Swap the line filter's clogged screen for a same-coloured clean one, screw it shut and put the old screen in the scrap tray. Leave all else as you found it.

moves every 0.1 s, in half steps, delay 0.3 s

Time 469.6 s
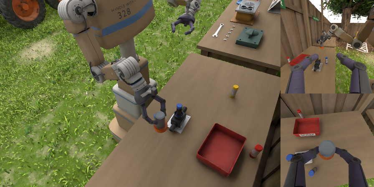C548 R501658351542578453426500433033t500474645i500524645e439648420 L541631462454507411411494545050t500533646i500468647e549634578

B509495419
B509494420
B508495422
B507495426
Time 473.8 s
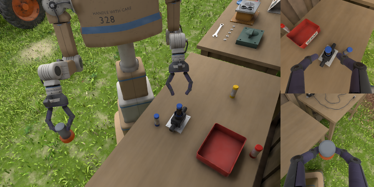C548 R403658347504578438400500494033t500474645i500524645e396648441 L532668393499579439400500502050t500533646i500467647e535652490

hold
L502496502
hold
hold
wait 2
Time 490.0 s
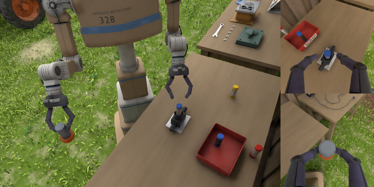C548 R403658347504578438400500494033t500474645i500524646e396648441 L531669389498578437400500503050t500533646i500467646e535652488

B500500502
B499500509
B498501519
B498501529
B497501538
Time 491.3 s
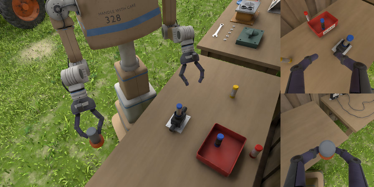C548 R441658339520578441405500468033t500474645i500524646e410648428 L553669413514578439403500477050t500533646i500467646e532652509

B493502582
B493502582
B494502580
B494502576
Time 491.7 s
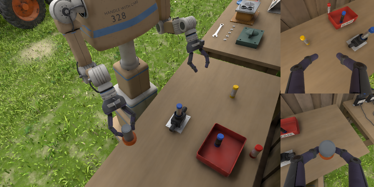C548 R476658341533578447415500447033t500474645i500524646e425648420 L568669439528578444411500455050t500533646i500467646e524652527

B494502570
B495502563
B496502556
B496502548
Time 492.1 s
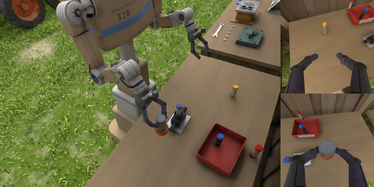C548 R509658350545578456430500429033t500474645i500524646e441648415 L575669467540578452424500435050t500533646i500467646e512652542

B497501539
B498501529
B498501519
B499500509
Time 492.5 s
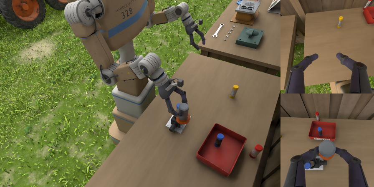C548 R531658362551578464443500418033t500474645i500524646e453648414 L577669488548578460436500423050t500533646i500467646e502652552

hold
hold
hold
hold
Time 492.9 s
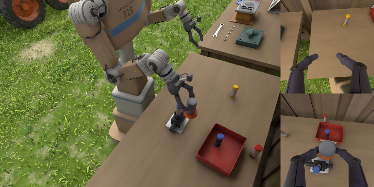C548 R539658367554578468448500414033t500474645i500524646e457648414 L576669496550578463441500420050t500533646i500467646e498652555

hold
hold
hold
hold
hold
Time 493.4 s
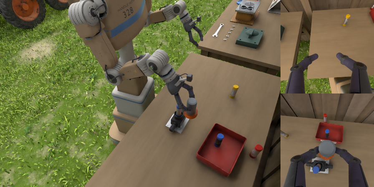C548 R539658367554578468448500414033t500474645i500524646e457648414 L576669496550578463441500420050t500533646i500467646e498652555

hold
hold
R500496504
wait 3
R492496512500498500500
R485496524500496500500
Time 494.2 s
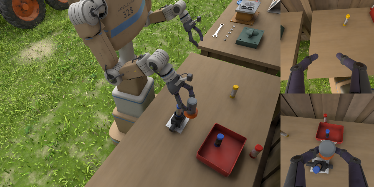C548 R539658367554578468448500415033t500474645i500524646e457648414 L576669496550578463441500420050t500533646i500467646e498652555

R473496543500494500500
R465498559500490500500
R463502565500490500500
R467506559500490500500
R477512541500492500500
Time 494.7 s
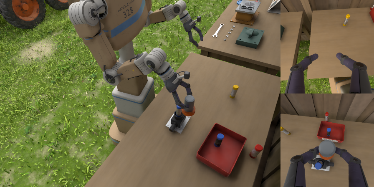C548 R536658372554578469450500413033t500474645i500524646e454649416 L577669495550578463441500420050t500533646i500467646e498652555

R487520525
R494526511500498500500
R497528503
R496536502
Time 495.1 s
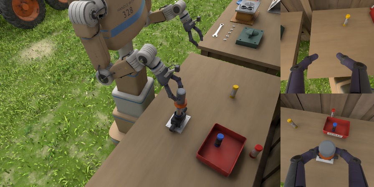C548 R530660383557578473456500410033t500474645i500524646e444651419 L576669496550578463441500420050t500533646i500467646e498652555

R497544503
R498552501
R498558501
R497554503
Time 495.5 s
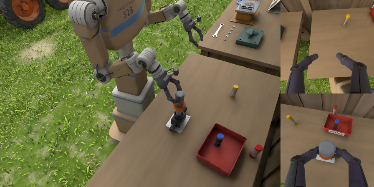C548 R529667384557578473457500410033t500474645i500524646e441652424 L577669495550578463441500420050t500533646i500467646e498652555

R496542502
R498530501i500464484
R498520501
R498512501
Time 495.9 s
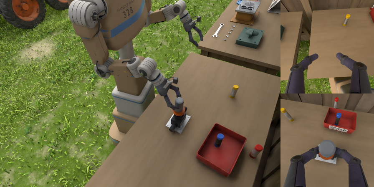C548 R529679385557578473457500410033t500474645i500524646e440652433 L577669496550578463441500420050t500533646i500467646e498652555

R498504501
hold
R496500502
hold
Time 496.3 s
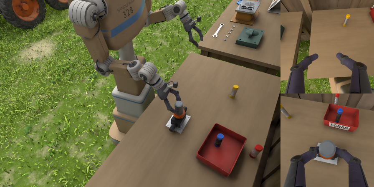C548 R529684385557578473457500410033t500475645i500525646e440652436 L577669496550578463441500420050t500533646i500467646e498652555

hold
R498498501
hold
hold
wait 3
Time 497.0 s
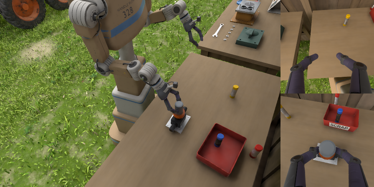C548 R529684384557578473457500410033t500475645i500525646e440652437 L577669496550578463441500420050t500533646i500467646e498652555

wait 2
Rt500525490i500464485
Rt500513496i500482495
R496500502t500499500i500500501
Rt500498500i500502500
R499500503501498502500t500496500i500504500
R501500502497490508500t500488500i500512499
R500498500492480517500t500486500i500516499
R499500498488466527500i500512500
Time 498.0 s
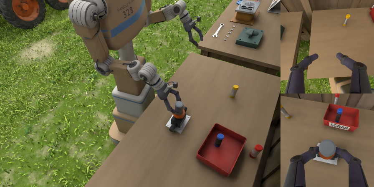C548 R529684384557578473457500410037t500473645i500527647e440652437 L577669496550578463441500420050t500533646i500467646e498652555

R502502499484452538500t500495500i500506500
R504504498484442542500i500501501
R504504498487434543500
R504504500490428546500
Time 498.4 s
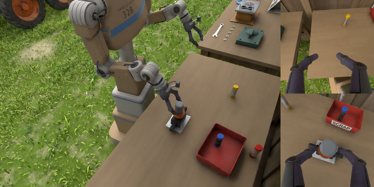C548 R529685385551583477471491405064t500460645i500540646e442652430 L576669496550578463441500420050t500533646i500467646e498652555

R504504500494426544500
R502504499496424539500
R503504501496418535500
R501502502494410527500
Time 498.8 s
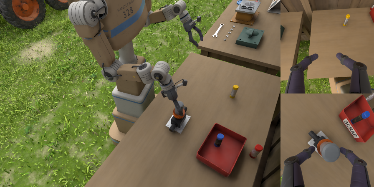C548 R530687384531594486522479405066t500458645i500541647e454650422 L577669496550578463441500420050t500533646i500467646e498652555

R500502500494402520500
R498504501492396512500
R498504501493390508500
R498502501494390507500
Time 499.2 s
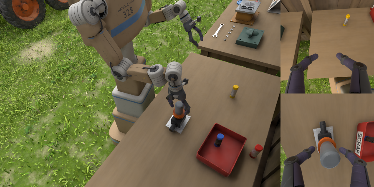C548 R530689384511599495576488436066t500458645i500541647e466646418 L577669496550578463441500420050t500533646i500467646e498652555

R501502502494388507500
R501504502494386505500
R498504501495390504500
R498502501495388504500
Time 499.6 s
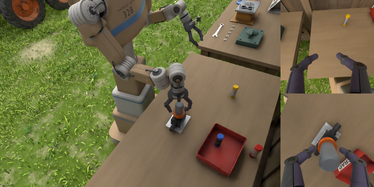C548 R530690384507600496599494509066t500458645i500541647e470644417 L576669496550578463441500420050t500533646i500467646e498652555

R498502501495390504500
R498504501495388504500
R498504501496386506500
R498502501495388504500e509492485
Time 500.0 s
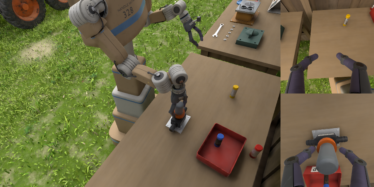C548 R530691384506600497561499579066t500458645i500541647e474641416 L577669496550578463441500420050t500533646i500467646e498652555

R496502502497388503500e500498491
R496502502497388503500e500498491
R498502501497386503500e503494488
R498502501499388503500e502494486
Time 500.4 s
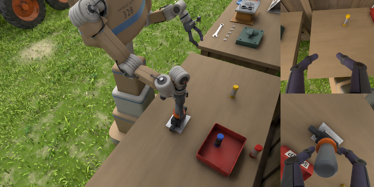C548 R531693384504600498484502599066t500458645i500541647e477639414 L577669496550578463441500420050t500533646i500467646e498652555

R498502501499390503500e503494488
R498502501499400503500e505494487
R498502501501412502500t500501501i500498500
R499500503501434502500i500499500
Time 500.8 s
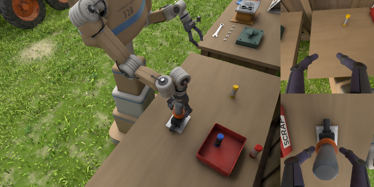C548 R530694384502600500411502546066t500458645i500541647e477638411 L577669496550578463441500420050t500533646i500467646e498652555

R496498502500458500500t500506500i500494499
R496496502500480500500t500505500
Rt500505500i500495500
Rt500499500i500495500
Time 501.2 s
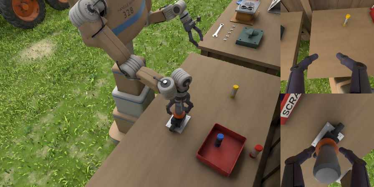C548 R531695384500600500400500494065t500459646i500540647e478637409 L577669496550578463441500420050t500533646i500467646e498652555

Rt500499500i500495500
Rt500511498i500486497
Rt500522495i500472492
R499498503500508500500t500530491i500461485
R498498501500550500500
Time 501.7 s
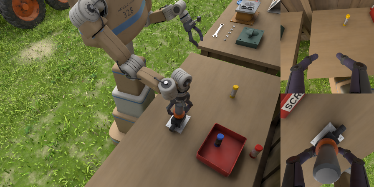C548 R530695384500600500401500486054t500463646i500534646e479636409 L576669496550578463441500420050t500533646i500467646e498652555

R496498502500594500500t500527492
R496498502500618500500t500525493i500464487
R496498502500622500500i500465488
R494498501498622501500t500524494i500467489
R494500501498622501500t500523494
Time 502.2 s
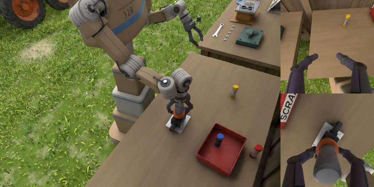C548 R531695384500600501402500520051t500465646i500533646e477638410 L577669496550578463441500420050t500533646i500467646e498652555

R494500501500622500500
R493498503500622500500i500468490
R493498503500622500500
R493500503501624502500
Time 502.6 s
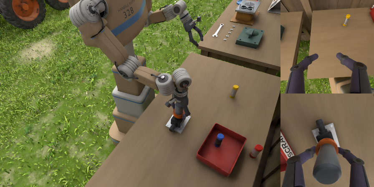C548 R531696384500600500454500589051t500465646i500533646e474641413 L577669496550578463441500420050t500533646i500467646e498652555

R493500503501624502500
R492500506501622502500
R492500506501622502500t500523494i500469490
R493500508501624502500
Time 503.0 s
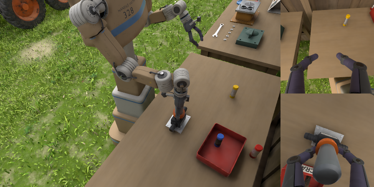C548 R531696384501600500542500591051t500465646i500533646e471643414 L577669495550578463441500420050t500533646i500467646e498652555

R493500508501624502500
R495500509501622502500
R495498509501624502500
R497498508501624502500
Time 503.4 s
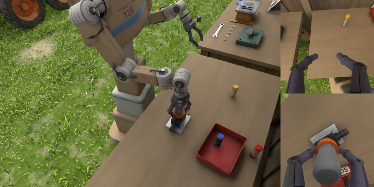C548 R531696383500600500597500524052t500465646i500533646e469643413 L576669495550578463441500420050t500533646i500467646e498652555

R497500508501622502500
R499498507500624500500
R499498507500624500500
R501498506501622502500t500520495e525482493
